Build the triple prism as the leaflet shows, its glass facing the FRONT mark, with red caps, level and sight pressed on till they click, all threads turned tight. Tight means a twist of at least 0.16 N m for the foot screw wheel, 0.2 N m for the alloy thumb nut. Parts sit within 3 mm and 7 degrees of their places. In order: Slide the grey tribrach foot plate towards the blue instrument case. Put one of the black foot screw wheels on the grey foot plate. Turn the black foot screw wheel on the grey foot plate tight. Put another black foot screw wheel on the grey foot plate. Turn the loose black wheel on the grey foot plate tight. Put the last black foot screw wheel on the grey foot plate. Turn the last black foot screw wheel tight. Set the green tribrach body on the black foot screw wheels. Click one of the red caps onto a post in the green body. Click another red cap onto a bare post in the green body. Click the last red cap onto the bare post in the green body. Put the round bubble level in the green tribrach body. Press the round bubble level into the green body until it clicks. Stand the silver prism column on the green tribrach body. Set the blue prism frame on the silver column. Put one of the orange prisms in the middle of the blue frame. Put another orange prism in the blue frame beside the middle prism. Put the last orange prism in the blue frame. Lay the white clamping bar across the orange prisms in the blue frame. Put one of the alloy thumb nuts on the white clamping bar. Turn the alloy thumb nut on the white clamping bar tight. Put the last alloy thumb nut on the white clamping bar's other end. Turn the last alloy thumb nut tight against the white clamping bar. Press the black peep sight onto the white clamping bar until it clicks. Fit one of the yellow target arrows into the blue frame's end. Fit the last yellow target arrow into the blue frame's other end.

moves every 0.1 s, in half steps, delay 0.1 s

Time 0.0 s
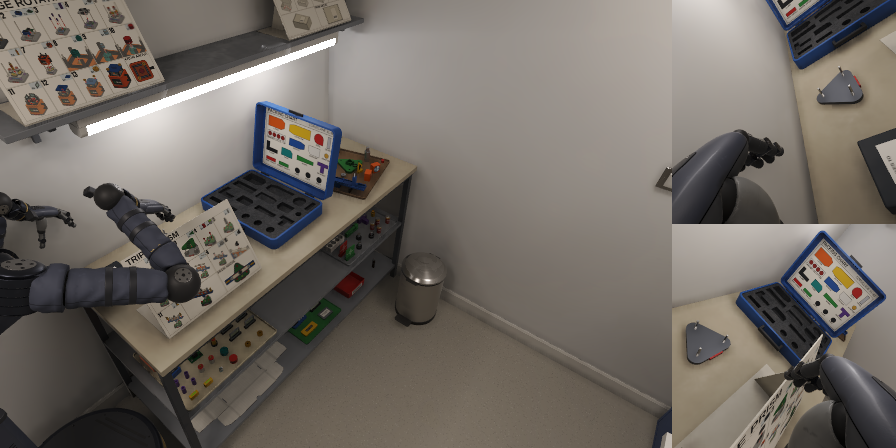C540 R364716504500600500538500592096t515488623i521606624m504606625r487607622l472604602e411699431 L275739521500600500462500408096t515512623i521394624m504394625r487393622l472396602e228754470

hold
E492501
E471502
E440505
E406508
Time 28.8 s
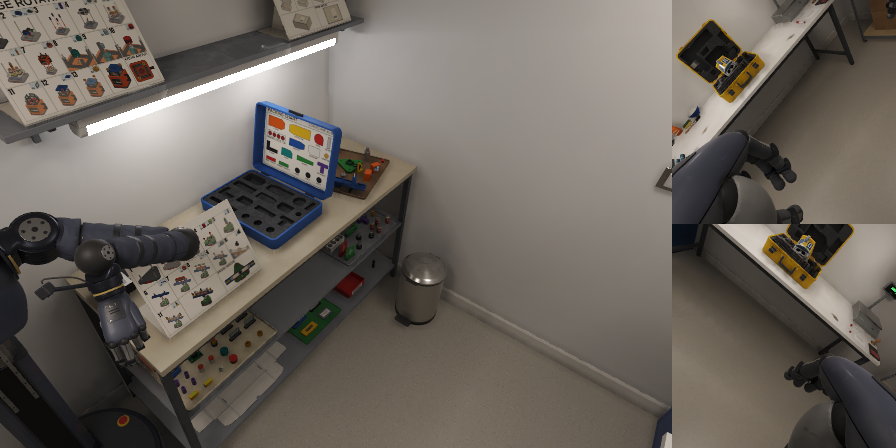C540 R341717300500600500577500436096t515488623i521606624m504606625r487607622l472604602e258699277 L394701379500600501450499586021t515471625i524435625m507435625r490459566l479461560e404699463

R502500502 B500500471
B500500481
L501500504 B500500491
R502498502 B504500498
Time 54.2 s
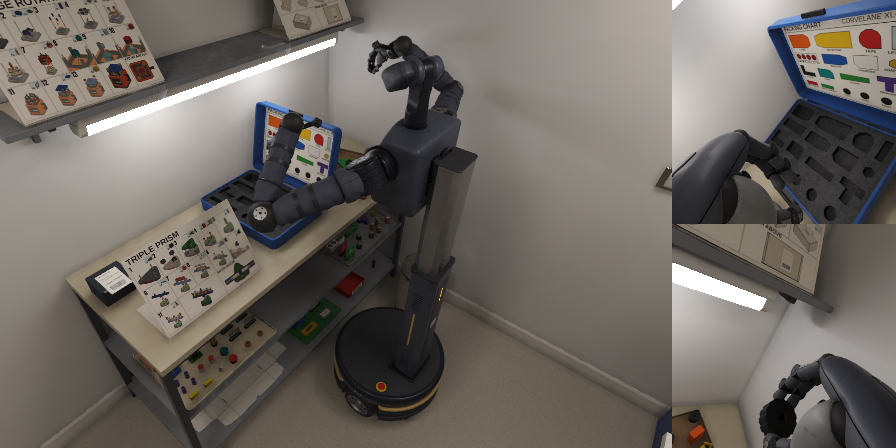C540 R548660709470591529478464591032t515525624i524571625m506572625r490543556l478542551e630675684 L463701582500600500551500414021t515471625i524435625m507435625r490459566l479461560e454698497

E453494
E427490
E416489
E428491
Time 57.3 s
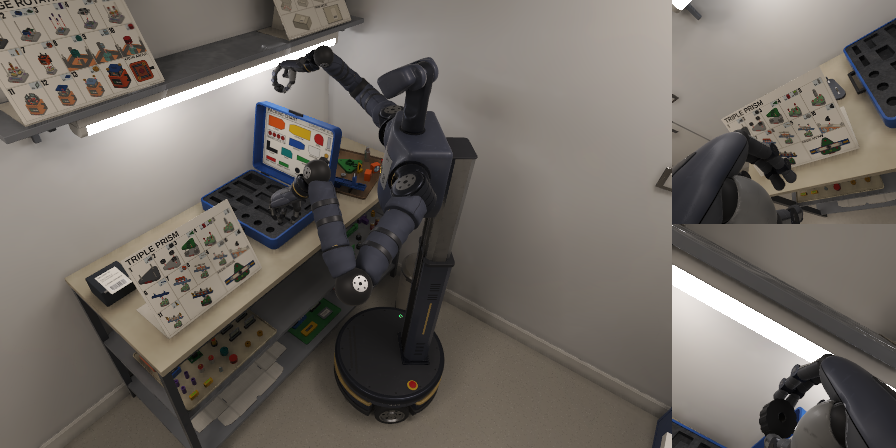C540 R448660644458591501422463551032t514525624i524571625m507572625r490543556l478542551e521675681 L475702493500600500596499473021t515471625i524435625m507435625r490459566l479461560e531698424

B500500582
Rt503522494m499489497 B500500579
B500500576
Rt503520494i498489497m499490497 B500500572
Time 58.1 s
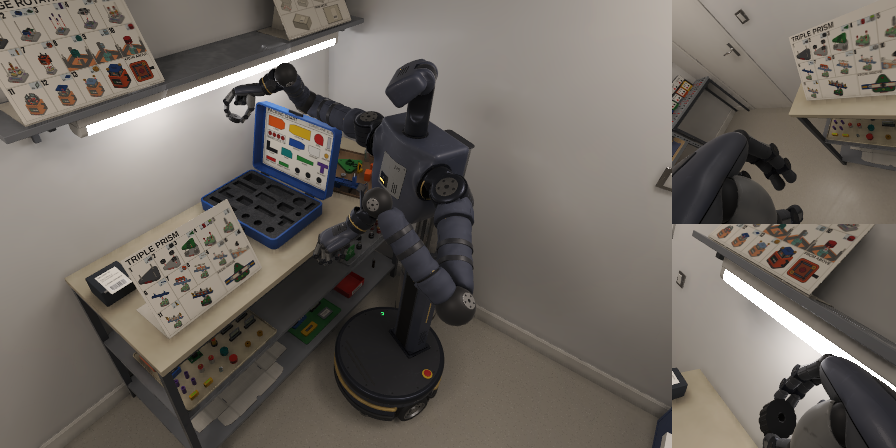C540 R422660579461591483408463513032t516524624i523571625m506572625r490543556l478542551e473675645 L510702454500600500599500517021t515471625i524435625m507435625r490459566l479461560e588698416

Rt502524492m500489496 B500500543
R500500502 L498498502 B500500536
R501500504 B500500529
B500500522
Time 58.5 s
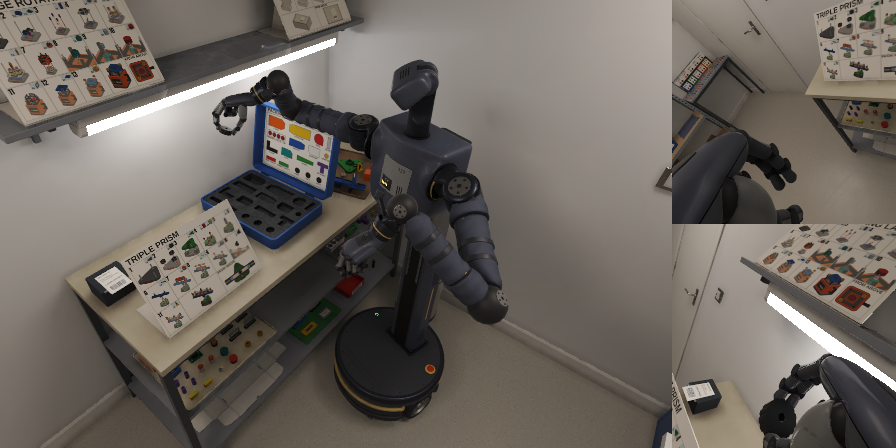C540 R419660559463591479407463501032t516525624i524571625m506572625r490543556l478542551e463675633 L522701446500600500596500529021t515471625i524435625m507435625r490459566l479461560e603698418

B500500514
R500500504t502525492i498487497m500488496 L498500500 B500500506
B506500504
B517500508
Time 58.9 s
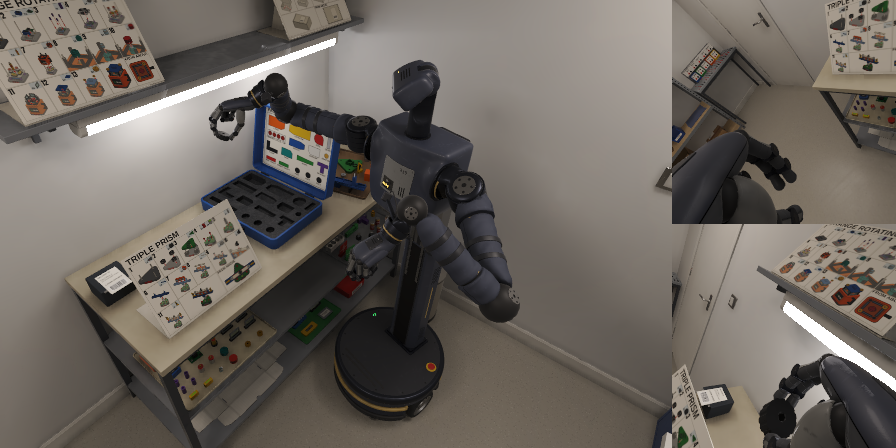C540 R419660554464591477407463498032t516525624i524571625m507572625r490543556l478542551e460675629 L526701444500600500595500532021t515471625i524435625m507435625r490459566l479461560e606698418

B530501514
B542501519
B552501523
R493504488 B559502527
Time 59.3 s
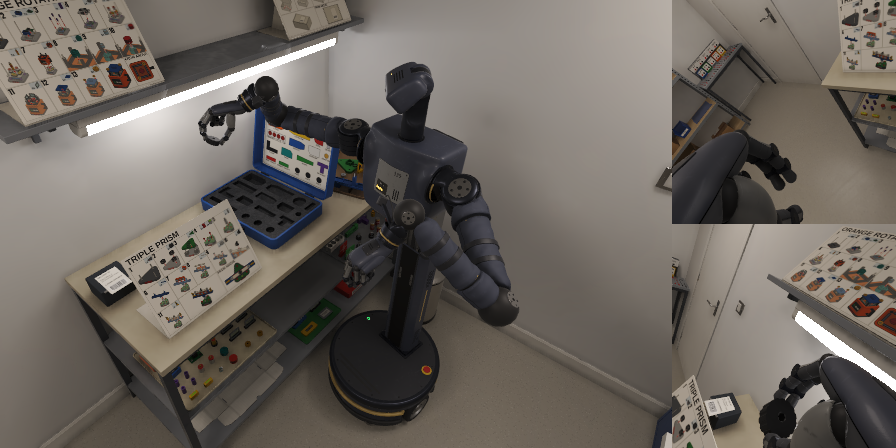C540 R409660538465590475408463493032t516525624i524571625m507572625r490543556l478542551e444675612 L520701433500600500593500537021t515471625i524435625m507435625r490459566l479461560e600698409

Rt502524493m499489497 L500502498 B563502531
R502498498 B564502530
B561502528
B556502526
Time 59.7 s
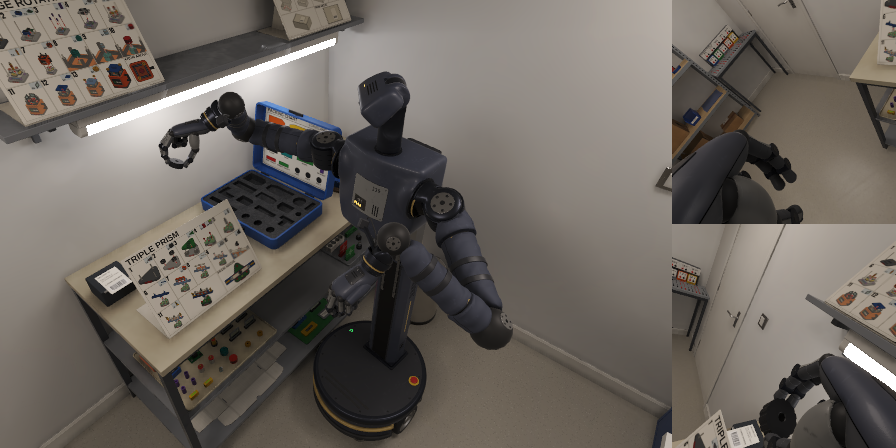C540 R390660504468591473408463485032t515525624i523571625m506572625r490543556l478542551e418675581 L511702410501600500589500545021t515471625i524435625m507435625r490459566l479461560e594698394

B548501522
B538501516
R505496510t502523493i499488497 L504496506 B525500512
B512500505
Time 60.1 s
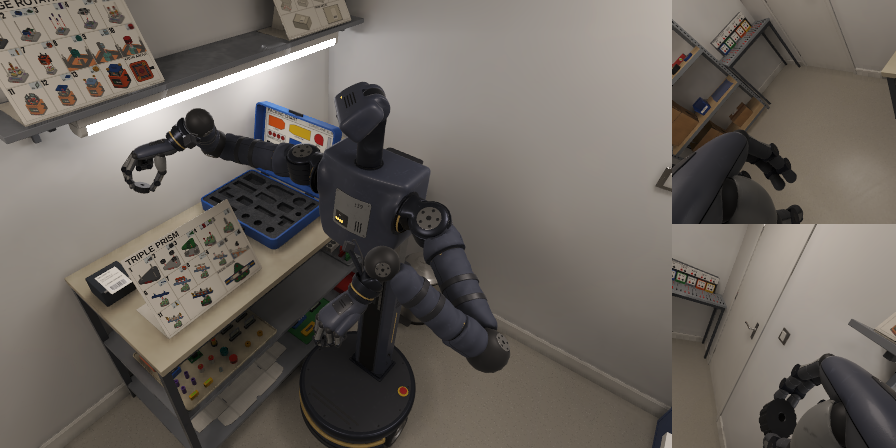C540 R379661480470591471409463479032t515525624i523571625m506572625r490543556l478542551e406675564 L505702394501600501587499550021t515471625i524435625m507435625r490459566l479461560e590698385

Rt502522493
hold
hold
Rt501523493
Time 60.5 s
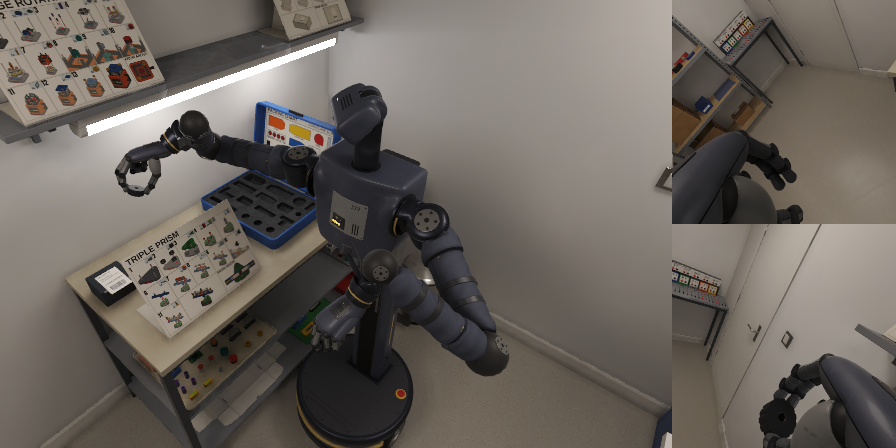C540 R379660479469591470410463479032t516525624i524571625m506572625r490543556l478542551e404675561 L505701393500600500586500550021t515471625i524435625m507435625r490459566l479461560e589698383

hold
L498502498
hold
hold
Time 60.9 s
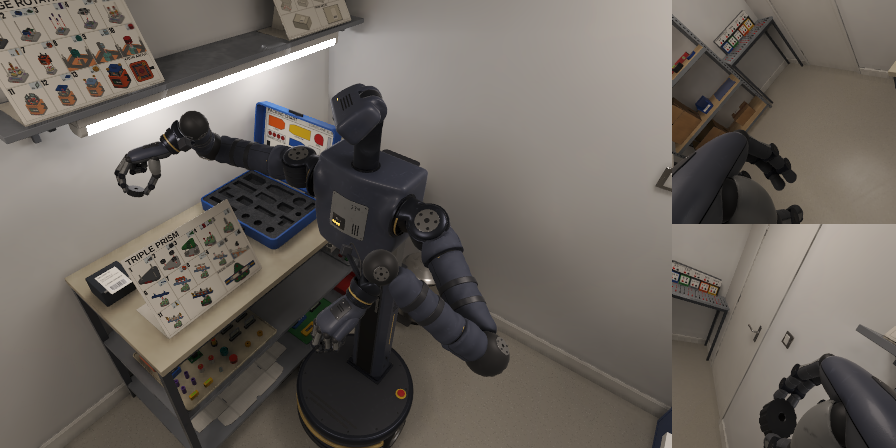C540 R378660478470591471410463479032t515525624i524571625m506572625r490543556l478542551e404675561 L505702392501600500586499551021t515471625i524435625m507435625r490459566l479461560e589698383

R484510498494510495500
R463524488487524489500
R438542480478538482500
R422554476470550479500
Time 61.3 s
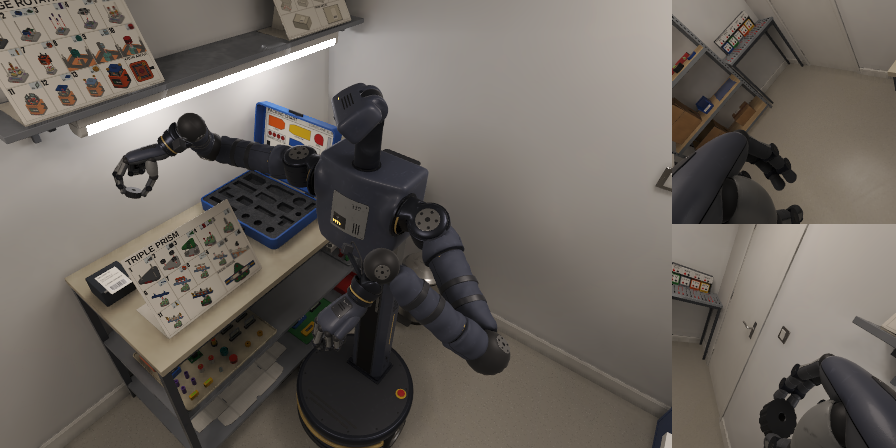C540 R375663478471590469407466488032t515525624i524571625m506572625r490543556l478542551e403676560 L505701393500600500586500551021t515471625i524435625m507435625r490459566l479461560e589698383

R419562482466556477500
R425562487464558476500
R430562493462558476500
R434564500462558476500
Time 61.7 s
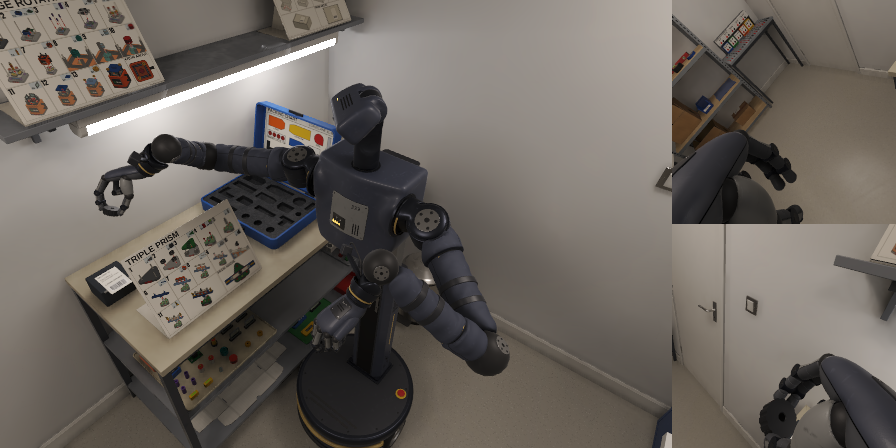C540 R356677473472586457408488537032t515525624i524571625m506572625r490543556l478542551e401683551 L505702392500600500586500551021t515471625i524435625m507435625r490459566l479461560e589698383

R439568508464558474500
R446572517467556473500
R455574528469554471500e502510502
R460574538469552469500
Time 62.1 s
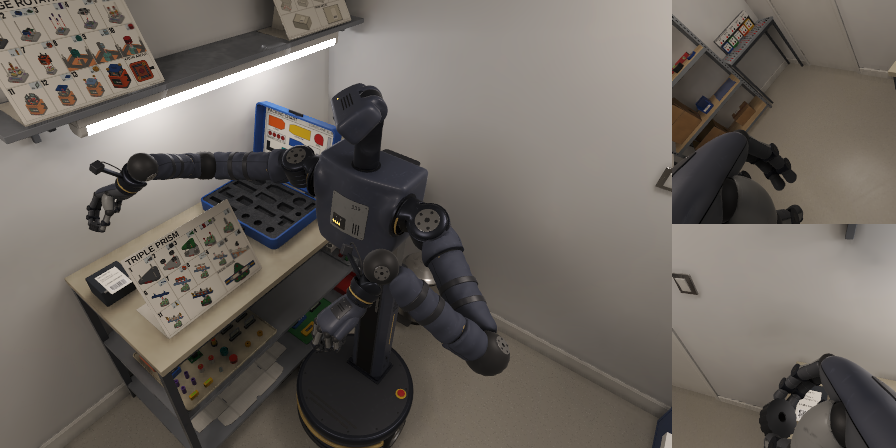C540 R344692474468579448431519570032t515525624i524571625m506572625r490543556l478542551e401687549 L505702392500600500586500551021t515471625i524435625m507435625r490459566l479461560e589699383

R467572549471550467500t503522493
R477574552473548465500
R483572555475548465500
R489568555475546465500
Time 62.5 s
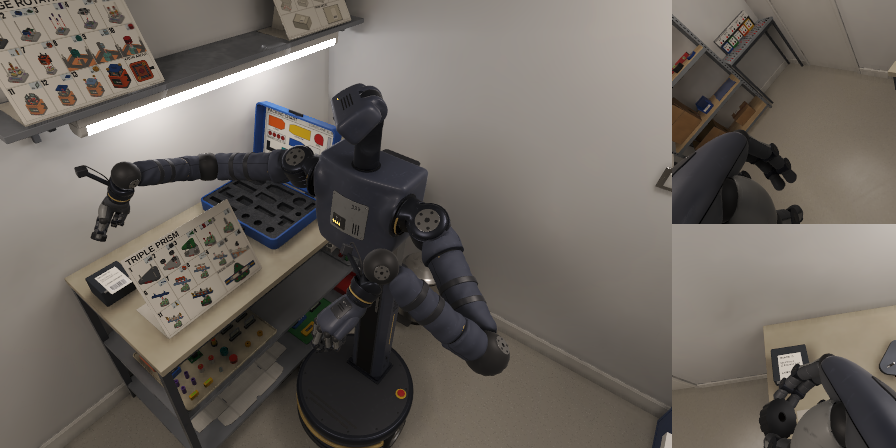C540 R337708484467576443469548582032t515525624i524571625m506572625r490543556l478542551e402690552 L505701392500600500586500551021t515471625i524435625m507435625r490459566l479461560e589699383

R496568560475546463500
R504568563476546461500
R510568565478548462500
R516570566478548462500
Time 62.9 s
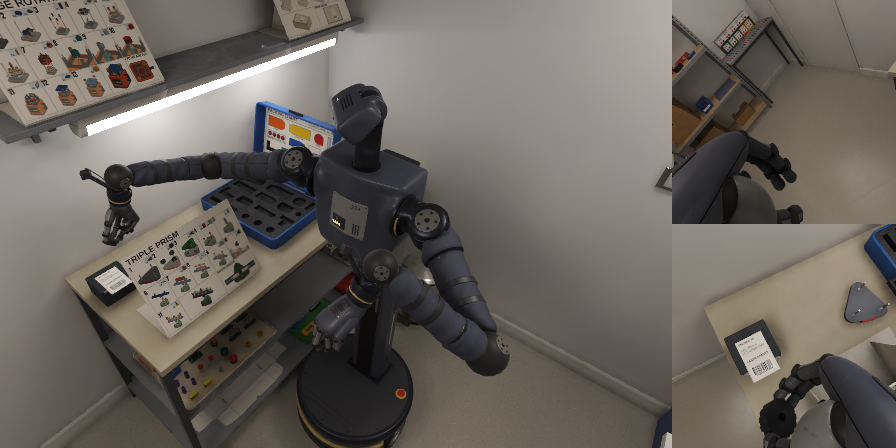C540 R336721495467574441507564576032t515525624i524571625m506572625r490543556l478542551e404692558 L505702392500600500586500551021t515471625i524435625m507435625r490459566l479461560e589699383

R521572568479550464500
R527574571483550464500
R532566563491546467500
R533558555495538473500
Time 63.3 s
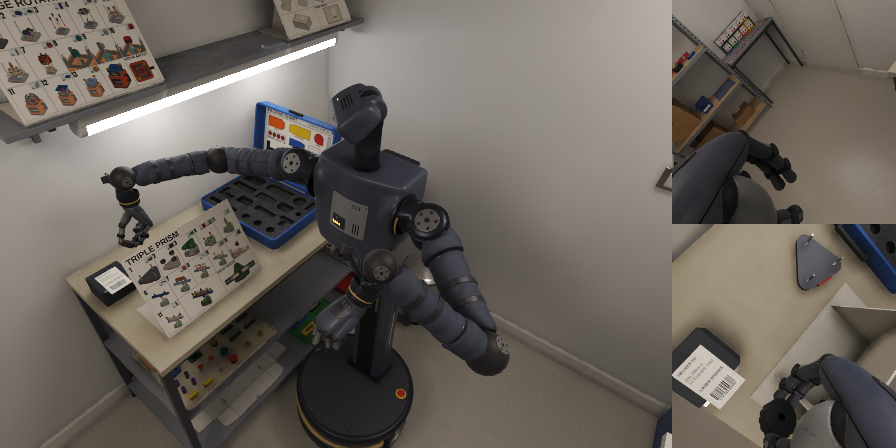C540 R341736510466574442551566555032t515525624i524571625m506572625r490543556l478542551e409691568 L505702392500600500586500551021t515471625i524435625m507435625r490459566l479461560e589699383

R533554551500532478500
R535552552504530478500
R537550552506528477500
R541548556508526477500
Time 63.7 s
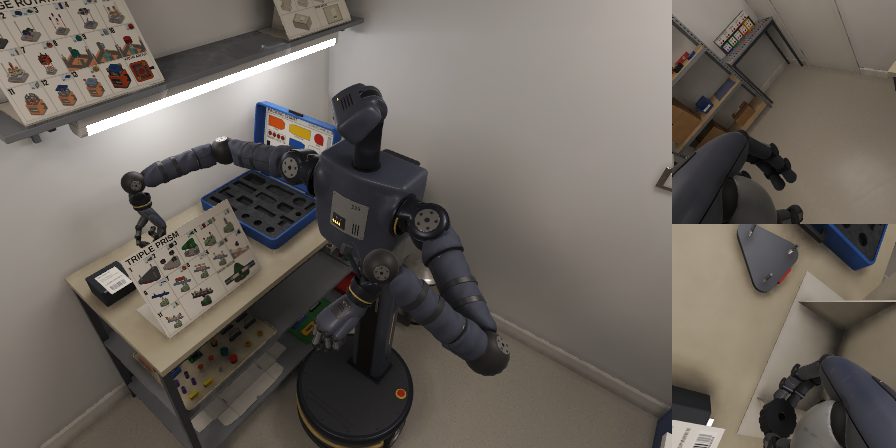C540 R348749522465580451574556538032t515525624i524571625m506572625r490543556l478542551e412687575 L505702392500600500586500551021t515471625i524435625m507435625r490459566l479461560e589699383

R544548561512522479500
R548546565516520479500
R551542571520518478500
R555538578522518476500
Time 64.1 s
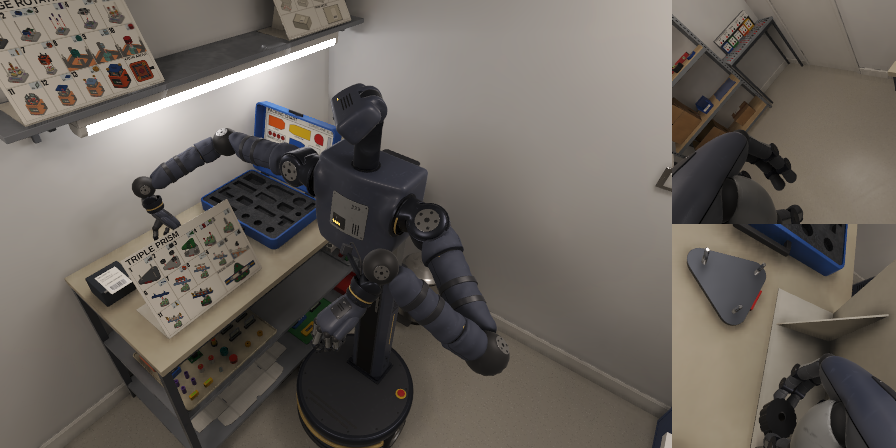C540 R359761537472590466589537526032t515525624i524571625m506572625r490543556l478542551e414679579 L505702392500600500586500551021t515471625i524435625m507435625r490459566l479461560e589699383

R562536588527516474500
R567532599529514473500
R570528603529512473500
R570526603527512474500
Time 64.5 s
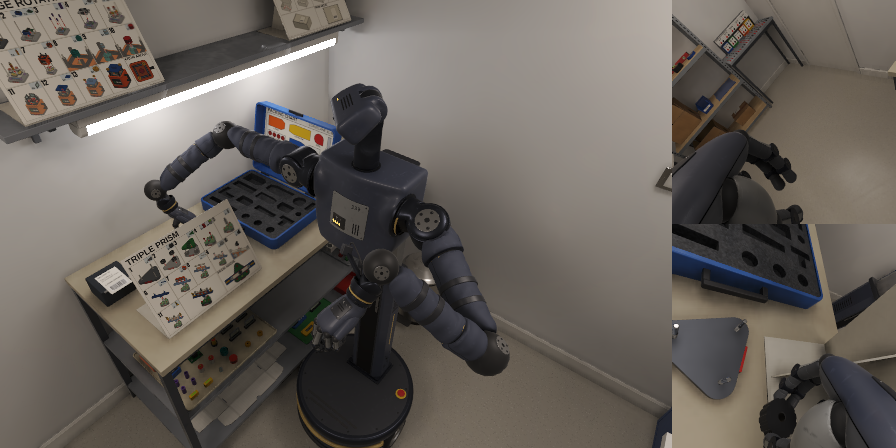C540 R372769558487598487597515521032t515525624i524571625m506572625r490543556l478542551e414673580 L505702392500600500586500551021t515471625i524435625m507435625r490459566l479461560e589699383

R563526591522510478500
R555526574513508485500
R541528550505506492500
R527526529500506500500
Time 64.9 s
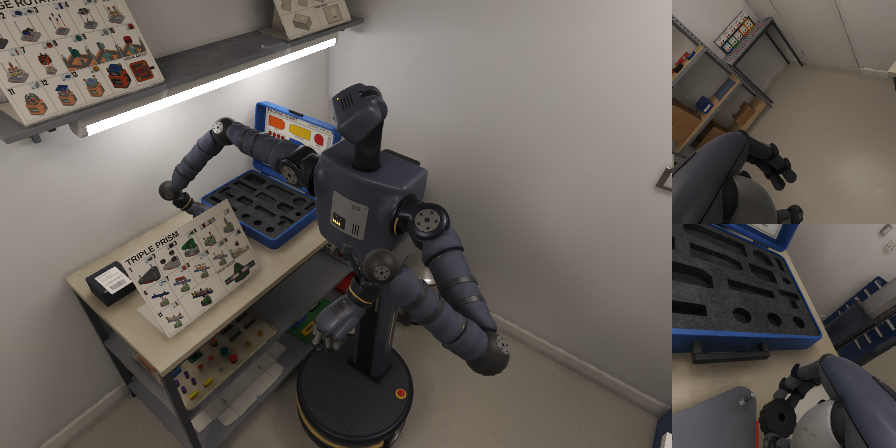C540 R386774576500600501599500515032t515525624i524571625m506572625r490543556l478542551e414671580 L505701392500600500586500551021t515471625i524435625m507435625r490459566l479461560e589699383

R513518511
hold
hold
hold
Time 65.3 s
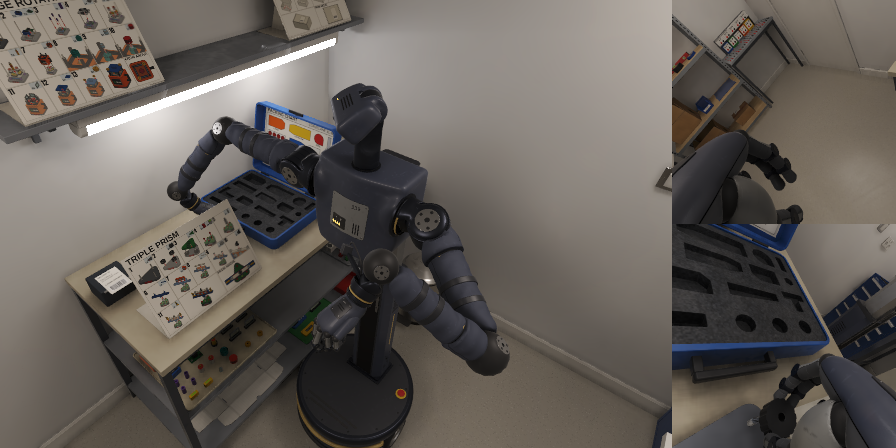C540 R388778578500600500599500513032t515525624i524571625m506572625r490543556l478542551e414671580 L505702392500600500586500551021t515471625i524435625m507435625r490459566l479461560e589699383

R500494504500500498500
R497488510
R499492512500500498500
R501498510
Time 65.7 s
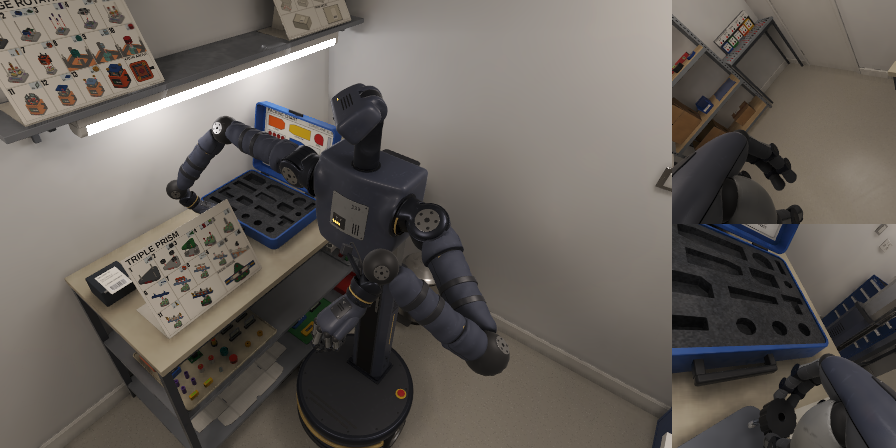C540 R388776580501600500599499513032t515525624i524571625m506572625r490543556l478542551e414671580 L505701392500600500586500551021t515471625i524435625m507435625r490459566l479461560e589699383

hold
hold
hold
R502508502
R502518504498500500500
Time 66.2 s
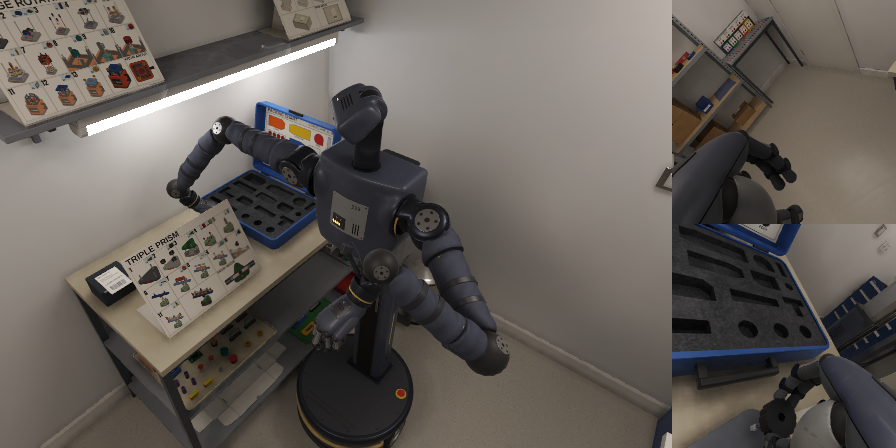C540 R388776581501600500599499513032t515525624i524571625m506572625r490543556l478542551e414671580 L505702392500600500586500551021t515471625i524435625m507435625r490459566l479461560e589699383

R502520504
R500516502
R500520500
R500528498t501523493i498488497
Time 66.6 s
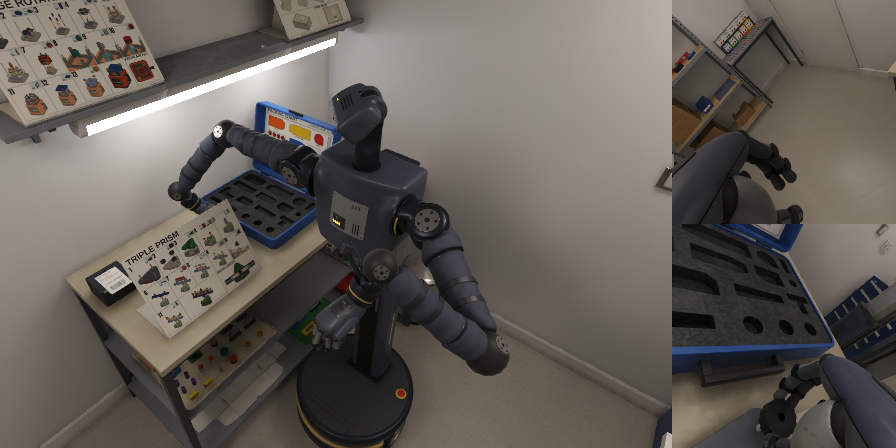C540 R388781581501600499599499513032t515525624i524571625m506572625r490543556l478542551e415676581 L505701392500600500586500551021t515471625i524435625m507435625r490459566l479461560e589699383

R500536500
R500538500
R500530500
R500520500
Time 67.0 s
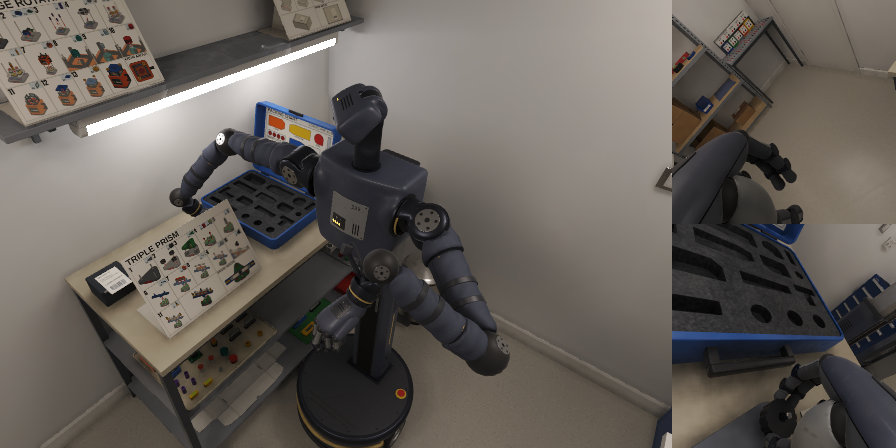C540 R388788581501600499599499513032t515525624i523571625m506572625r490543556l478542551e416684581 L505701392500600500586500551021t515471625i524435625m507435625r490459566l479461560e589699383

hold
R502502500
R502502500
hold
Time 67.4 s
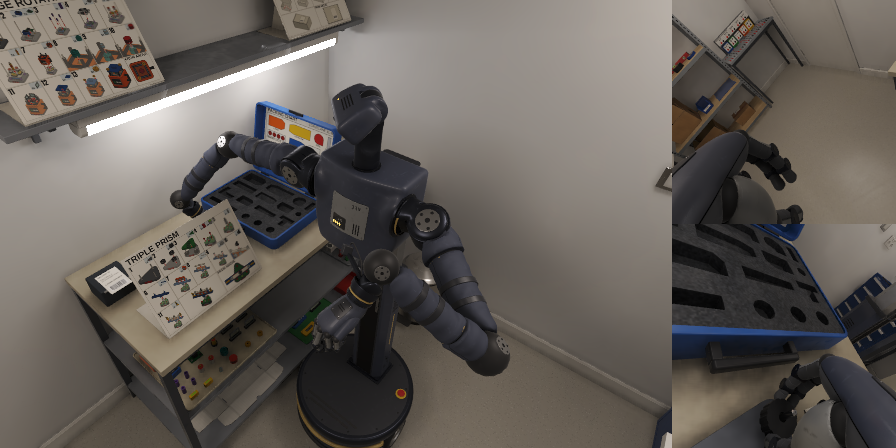C540 R388789581501600499599499513032t514525624i523571625m506572625r490543556l478542551e416685581 L505702392500600500586500551021t515471625i524435625m507435625r490459566l479461560e589699383

R502502500500504500500
R502502500500530500500
R502502500500560500500
R502502500500584500500
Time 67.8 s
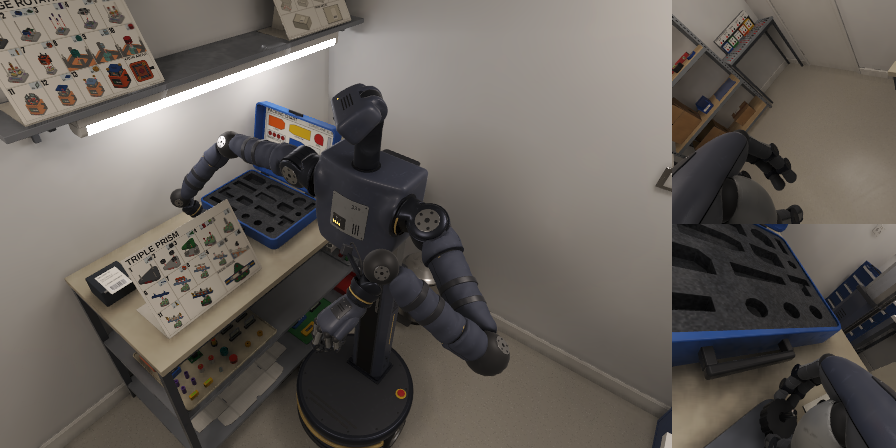C540 R388789581501600499600499491032t514525624i523571625m506572625r490543556l478542551e416686581 L505702392500600500586500551021t515471625i524435625m507435625r490459566l479461560e589699383

R502502500500598500500
R502502500500604500500
R502500500500606500500
R502500500498604500500
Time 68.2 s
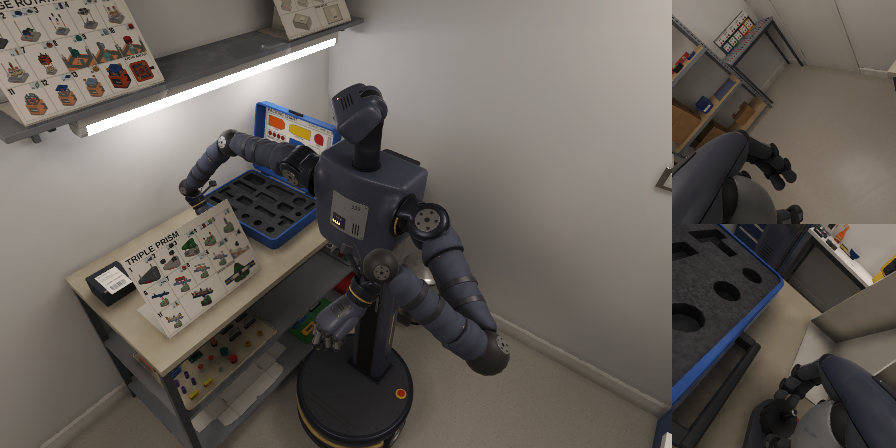C540 R389789582500600499568499426032t514525624i523571625m506572625r490543556l478542551e417683583 L505701393500600500586500551021t515471625i524435625m507435625r490459566l479461560e589699383

R500500498498602500500t504524493m500488496
R500500498500602500500
R500500498500602500500
R500500498500604500500
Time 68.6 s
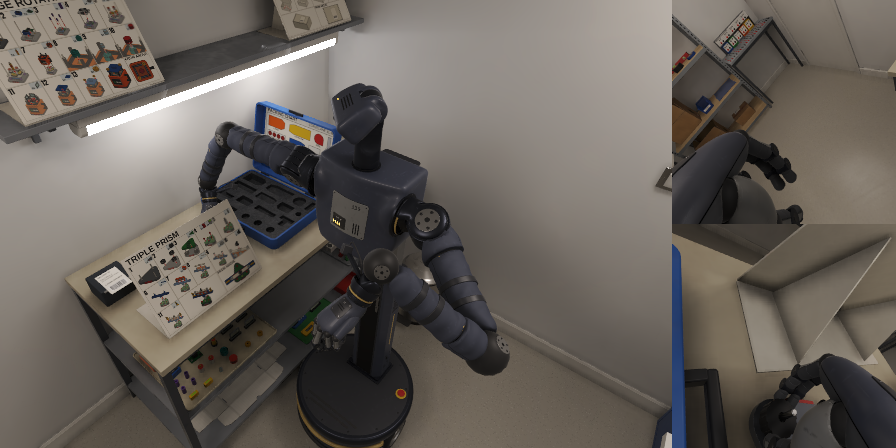C540 R389789581500600499509499400032t515525624i523571625m506572625r490543556l478542551e416677582 L505701393500600500586500551021t515471625i524435625m507435625r490459566l479461560e589699383

R500500498500604502500
R500500500500592502500
R498500500500576500500t502518495i499491498m500491497
R498500500500550500500t500506499i500497500m500497500
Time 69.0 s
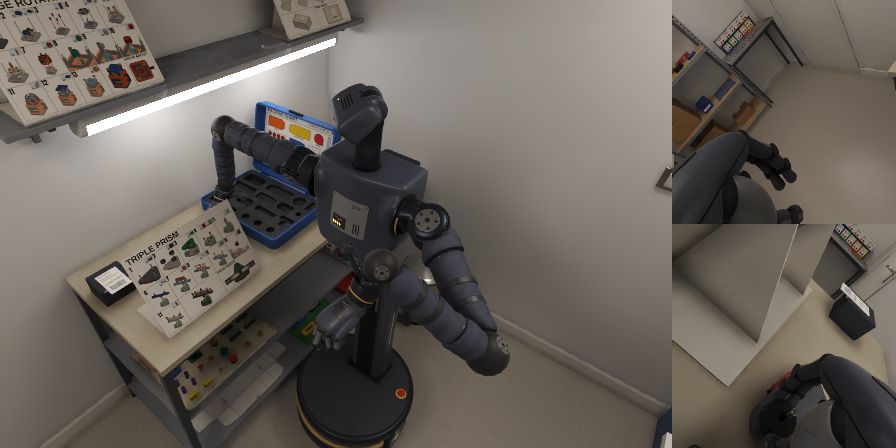C540 R389789581499600499437499422032t515524624i523571625m506572625r490543556l478542551e414669579 L505702392500600500586500551021t515471625i524435625m507435625r490459566l479461560e589699383

R500500502500526500500t500499500i500501500m500501500
R500500502500510500500t500498500i500502500m500502500
Rt500497500i499503500m500503500
Rt500496500i499504500m500504500
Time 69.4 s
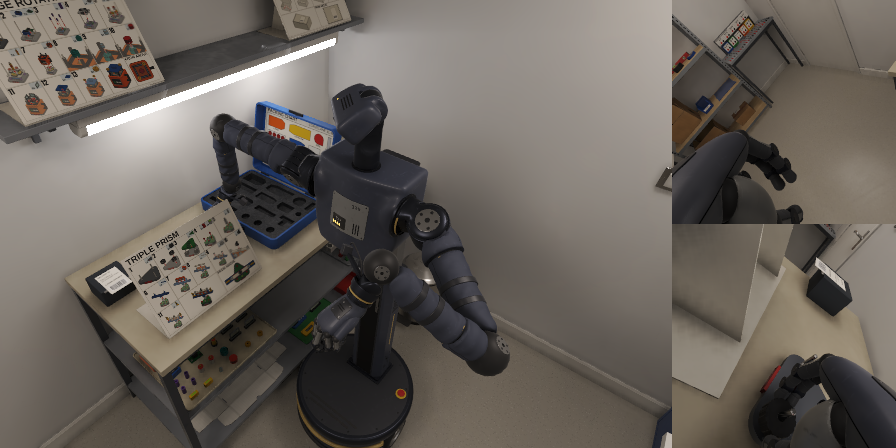C540 R389789581499600499428499430037t515522624i524574625m506574625r490543556l478542551e413668578 L505702392500600500586500551021t515471625i524435625m507435625r490459566l479461560e589699383

R500500500500500500500t500494500i500506500m500504500r500500503l500498504
Ri500504500m500502500r500499504l500499503
R500500498500498500500i500501500r500498507l501498506
R498500498500474500500i500499500r500499504l500500503
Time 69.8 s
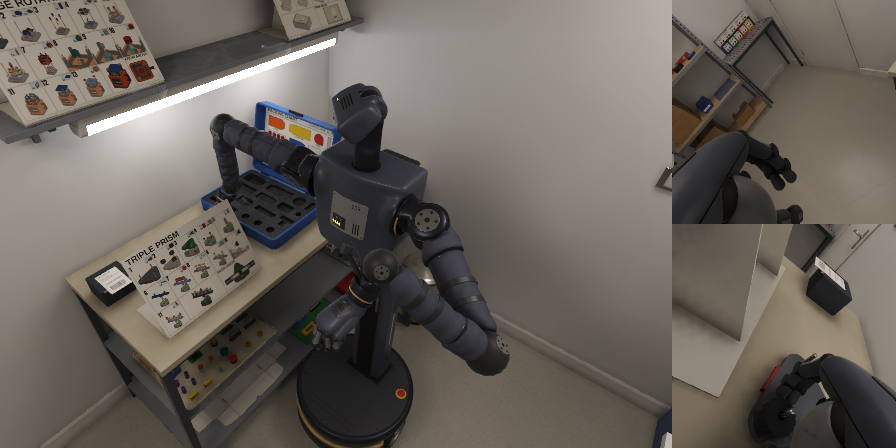C540 R389789581499600499429499430047t515516624i523579625m506578626r490541560l478540554e413668578 L505701392500600500586500551021t515471625i524435625m507435625r490459566l479461560e589699383

R498500498500444500500r500501503l500500503
R498500498500416500500r500500502l500500502
R500500500500400500500r500500502
R500500500500396500500
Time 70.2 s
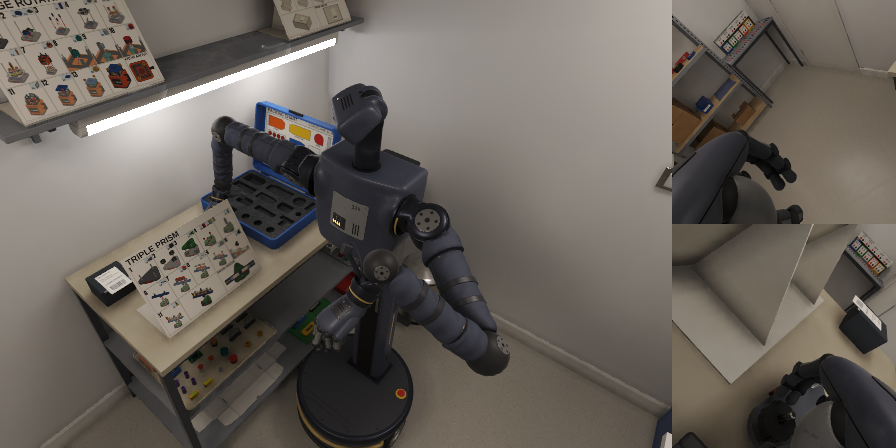C540 R388789581499600499477499403047t515516624i523578625m506578626r490541564l478540558e414672580 L505701392500600500586500551021t515471625i524435625m507435625r490459566l479461560e589699383

R502500500500396500500r500500501l501500501
R500498500500398500500r500499501
R500498500502398500500l501499501
R500500500502396500500r500499501
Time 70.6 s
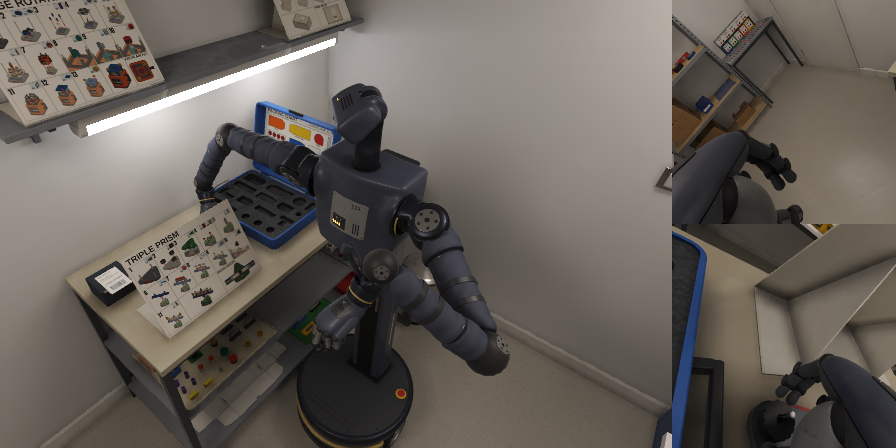C540 R389789581499600499551499414047t515516624i523578625m506578626r490540565l479540559e416680582 L505701392500600500586500551021t515471625i524435625m507435625r490459566l479461560e589699383

R500500500502396500500
R500500500502394498500
R500498498500392500500t500501500m500499500
R500498496500390500500t500505500i500496500m500495500
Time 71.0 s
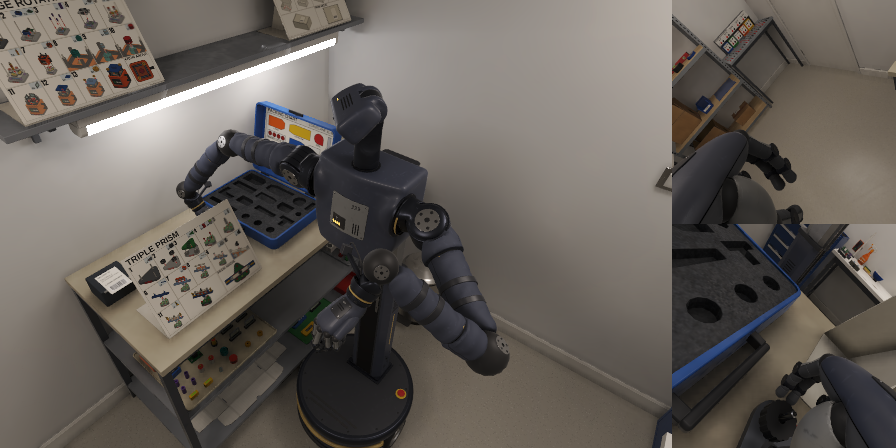C540 R389789581500600499597500474047t515516624i523578625m506577626r490540566l479539559e416685582 L505701392501600500586500551021t515471625i524435625m507435625r490459566l479461560e589699383

R502498496502390500500m500495500
R500500496502398500500i500496500m500494500
R500500498500412500500t500504500i500496500m500495500
R500498498500440500500t500499500i500496500
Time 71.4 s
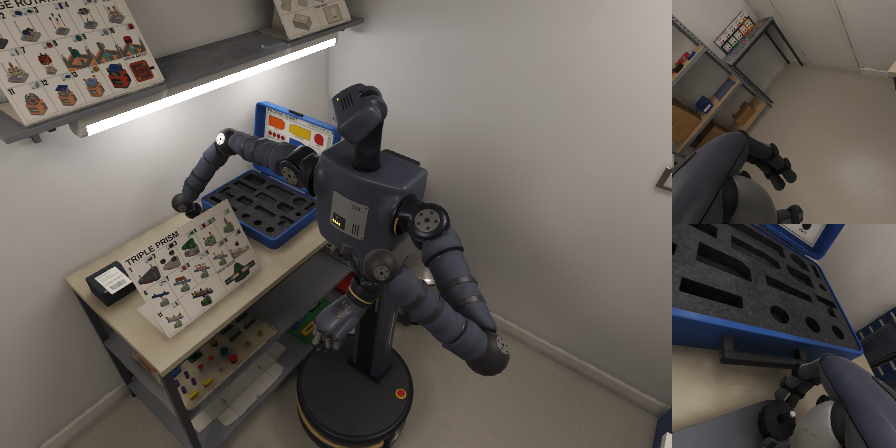C540 R389789581500600500588500547037t515521624i523573625m506571626r490540566l479539559e415682581 L505702392500600500586500551021t515471625i524435625m507435625r490459566l479461560e589699383

R500498500500474500500i500496500m500499499
R500500502500514500500t501514497i499493499m500492497r500500499l500500499
R498500502500548500500t502529491i499487496m500486494r500500497l500500497
R498500500500576500500t503535488i498484495m499483493l501500497
